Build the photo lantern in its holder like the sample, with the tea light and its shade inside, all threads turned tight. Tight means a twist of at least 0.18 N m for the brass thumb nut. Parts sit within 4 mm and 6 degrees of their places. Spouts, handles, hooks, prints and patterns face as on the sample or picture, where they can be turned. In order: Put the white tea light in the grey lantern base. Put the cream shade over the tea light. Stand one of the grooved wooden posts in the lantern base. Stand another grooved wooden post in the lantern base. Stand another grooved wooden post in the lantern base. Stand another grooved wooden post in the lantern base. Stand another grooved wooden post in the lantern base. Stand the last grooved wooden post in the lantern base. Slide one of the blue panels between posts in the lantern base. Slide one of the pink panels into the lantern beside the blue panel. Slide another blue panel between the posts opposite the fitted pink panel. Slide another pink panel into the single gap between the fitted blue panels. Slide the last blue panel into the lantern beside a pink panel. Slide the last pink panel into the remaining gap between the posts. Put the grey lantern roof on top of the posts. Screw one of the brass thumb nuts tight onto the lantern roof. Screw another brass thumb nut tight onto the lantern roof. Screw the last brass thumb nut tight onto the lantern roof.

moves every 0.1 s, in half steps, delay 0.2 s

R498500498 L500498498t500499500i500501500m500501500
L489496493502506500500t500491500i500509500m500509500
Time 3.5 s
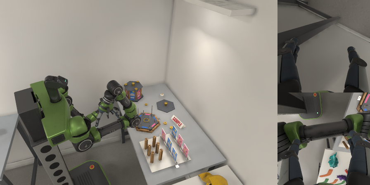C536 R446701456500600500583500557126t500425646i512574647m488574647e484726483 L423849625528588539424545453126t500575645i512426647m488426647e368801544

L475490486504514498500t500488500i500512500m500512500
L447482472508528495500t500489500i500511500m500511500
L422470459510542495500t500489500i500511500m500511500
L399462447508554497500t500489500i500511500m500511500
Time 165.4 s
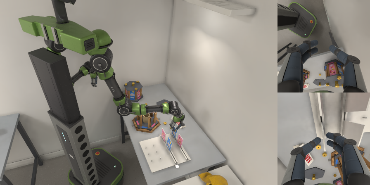C536 R569759490491599496406490468011t500485645i512513647m488513647e471698486 L393733604500600500511500599029t500524645i512477647m488477647e331698528

Rt500505500i500494500m500494500
Rt500505500i500494499m500494499
Rt500501500i500498499m500498499
Rt500508496i500493497m500493497
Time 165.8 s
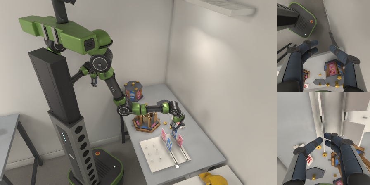C536 R569759490491599496406490468001t500489646i512508647m488508647e471698486 L393733604500600500511500599029t500524645i512477647m488477647e331698528

Rt500516491i500488494m500487494
Rt500521487i500483491m500483491
Rt500520489m500483491
Rm500482491
hold
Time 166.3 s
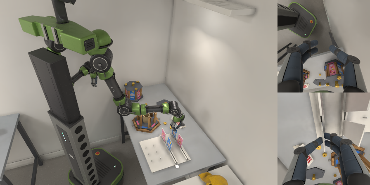C536 R569759490490599496406490468000t500492644i512507646m488507646e471698486 L393733604500600500511500599029t500524645i512477647m488477647e331698528

R498500498
hold
hold
R498498500
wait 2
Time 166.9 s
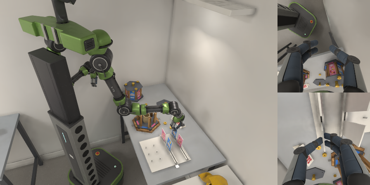C536 R569760490490599496406490468000t500492644i512507646m488507646e471698486 L393733604500600500511500599029t500524645i512477647m488477647e331698528

hold
R498490500
R496480500
R490462503500496500500
R480446506500490500500
R457430516500478500500
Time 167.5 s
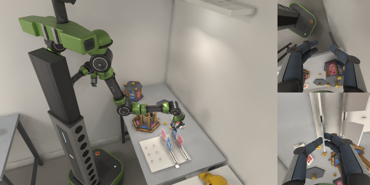C536 R569757491490599496406490468000t500492644i512507646m488507646e471699486 L393733604500600500511500599029t500524645i512477647m488477647e331698528

R434420528500466500500
R409412538500454500500
R396408545500446500500
R388406548500442502500
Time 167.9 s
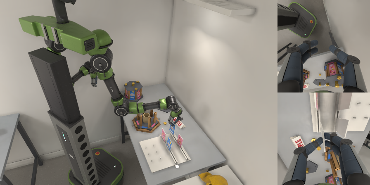C536 R560744495492599494413490452000t500492644i512507646m488507646e464701486 L393733604500600500511500599029t500524645i512477647m488477647e331698528

R386406548500440502500
R384408550500440502500
R382414550500440502500
R378428553500438504500
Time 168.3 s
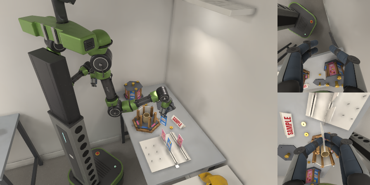C536 R541729503494599492434490426000t500492644i512507646m488507646e452702486 L393733604500600500511500599029t500524645i512477647m488477647e331698528

R374446553500440504500
R378474551500444504500
R390498546502450502500
R417522533502464502500
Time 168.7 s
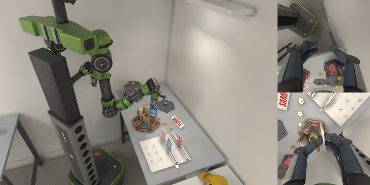C536 R521719512497599490464489407000t500492644i512507646m488507646e442703485 L393733604500600500511500599029t500524645i512477647m488477647e331698528

R446536521502476502500
R473534510
R490526503500496502500
R498512500
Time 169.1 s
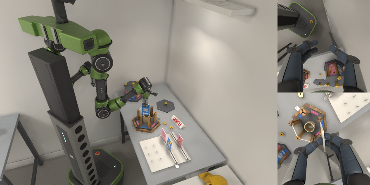C536 R509723517498599490480490403000t500492644i512507646m488507646e433702482 L392733604500600500511500599029t500524645i512477647m488477647e331698528

hold
hold
hold
hold
hold
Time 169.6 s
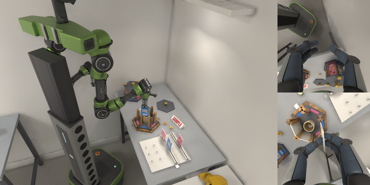C536 R509725517498599490481489402000t500492644i512507646m488507646e432702482 L393733604500600500511500599029t500524645i512477647m488477647e331698528

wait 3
R500500500
R500504498
R502506498t500518491m500482491
R504508496500498500500
R506508497
R506510497
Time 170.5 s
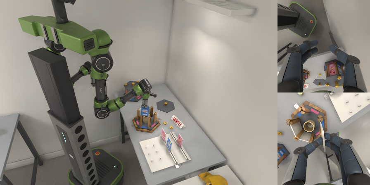C536 R510726517498599490481490402000t500492644i512507646m488507646e432702482 L393733604500600500511500599029t500524645i512477647m488477647e331698528

R504510498
R502510498
R498510498
R498510498
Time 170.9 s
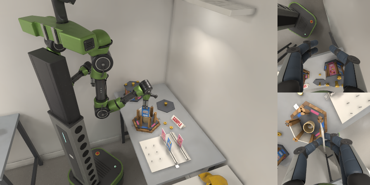C536 R511727517498599490481489402000t500491644i512507646m488506646e432702482 L393733604500600500511500599029t500524645i512477647m488477647e331698528

R498508498
hold
hold
hold
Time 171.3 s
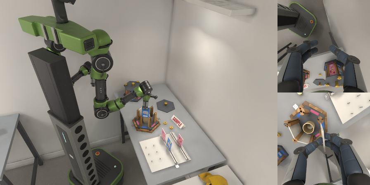C536 R511729517498599490481489402000t500491644i512507646m488506646e431702482 L393733604500600500511500599029t500524645i512477647m488477647e331698528

R498514500
R498532500
R498558498
R500578498
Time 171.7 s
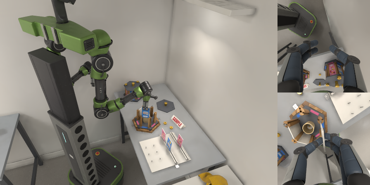C536 R511731517498599490481489402000t500491644i512507646m488506646e431702482 L393733604500600500511500599029t500524645i512477647m488477647e331698528

R500590498500500500500
R498592498
R498582498
R498568498
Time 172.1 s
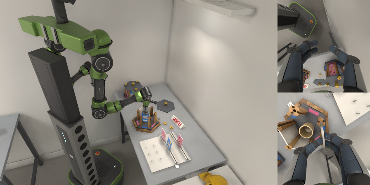C536 R511746517497599489482489402000t500491644i512507646m488506646e427702481 L393733604500600500511500599029t500524645i512477647m488477647e331698528

R498546500
R498526500
R498510500500500500500
hold
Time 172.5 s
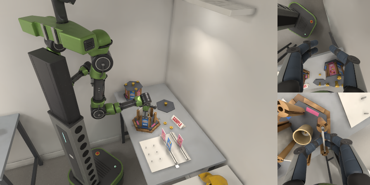C536 R511755517497599489482489402000t500491644i512507646m488506646e426701480 L393733604500600500511500599029t500524645i512477647m488477647e331698528

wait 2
R500500498500502500500
hold
Rt500514493i500488494m500486493
Rt500505498i500496498m500495498
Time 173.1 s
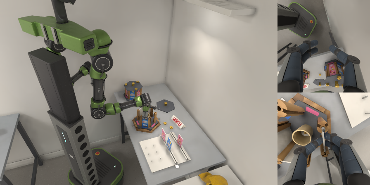C536 R511756517497599489481489402000t500492644i512507646m488506646e426701480 L393733604500600500511500599029t500524645i512477647m488477647e331698528

Rt500499500i500501500m500501500
Rt500498500i500502500m500502500
R500500500t500497500i500503500m500503500
Rt500496500i500504500m500504500
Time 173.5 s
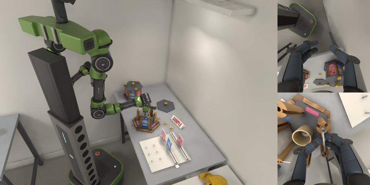C536 R511756517497599489481489402002t500489645i512509646m488509647e426701480 L392733604500600500511500599029t500524645i512477647m488477647e331698528

Rt500493501i500507500m500507500
Rt500496501
hold
Rt500499500
hold
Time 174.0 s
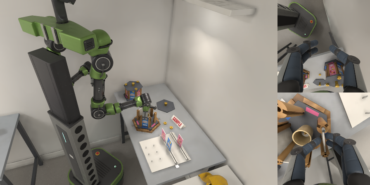C536 R511756517497599489481489402014t500484645i512515646m488515647e426701480 L393733604500600500511500599029t500524645i512477647m488477647e331698528

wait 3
R498498498 L498500498500498500500t500496500i500504500m500504500
R498492498 L498500498500492500500t500496499i500503499m500503499
R498484498500498500500 L498500498500482500500t500488496i500509497m500510497
R498466498 L500500498500466500500t500497499i500502499m500502499
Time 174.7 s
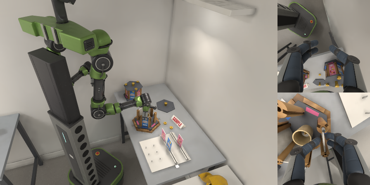C536 R511755517497599489481489402016t500483645i512516646m488516647e426701480 L392733604500600500509500600025t500521645i512479646m488480647e331698528

R500448498 L500500498500450500500t500490497i500508498m500508498
R500428500 L500500498500442500500t500504502i500499502m500498502
R500416500 L498500500500440500500t500498500i500502500m500502500
R500422500 L498500500500450502500t500506503i500497502m500496502
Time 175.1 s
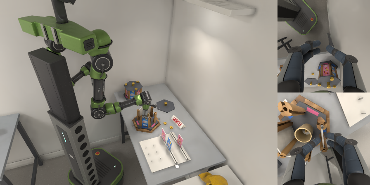C536 R511748516497599489482489402016t500483645i512516646m488516647e427702480 L392733604500600500484500599011t500513643i512485645m488486645e332699532

R498436498 L498500498500462502500
R498462498 L498500498500478502500
L500498498500490500500
Li500499500
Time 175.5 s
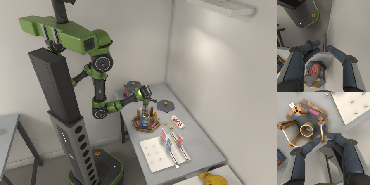C536 R511736517498599489482489402016t500483645i512516646m488516647e429702481 L392733604500600500460500592019t500518646i512483647m488482647e335700535

hold
hold
B500500498
B501499492
B503497482
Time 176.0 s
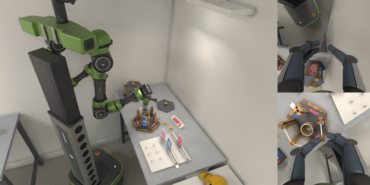C536 R511736516497599489481489402016t500483645i512516646m488516647e429702481 L393733604500600500459500591020t500519646i512482647m488482647e335700535

B505495472
B507494463
B508493455
B509491447
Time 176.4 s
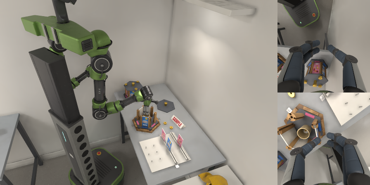C536 R514736507497599490474489404016t500483645i512516646m488516647e430702478 L403733604500600500466500594020t500519646i512482647m488482647e341700540

B510490440
B511489434
B511488429
B512487425
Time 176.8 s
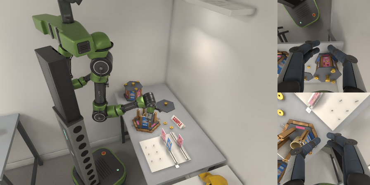C536 R519736485495599490457489410016t500483645i512516646m488516647e432702472 L427733600500600500484500599020t500519646i512482647m488482647e354700548

B512487422
B513487419
B513487418
B513487419
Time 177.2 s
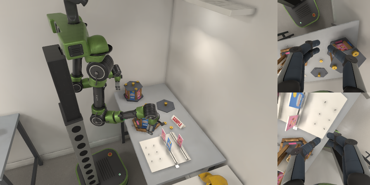C536 R519736455493599492438489423016t500483645i512516646m488516647e431702463 L457733588500600500507500600020t500519646i512482647m488482647e374700555

B513487421
B512487423
B512487426
B511488431
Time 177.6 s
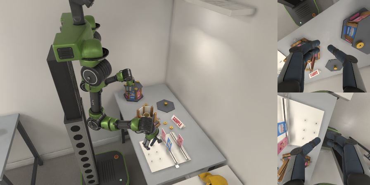C536 R513736426491599494421489440016t500483645i512516646m488516647e428702454 L483733570500600500531500595020t500519646i512482647m488482647e395700557

B510490437
R498498500 B509491443
L496500502 B508492451
B507494459
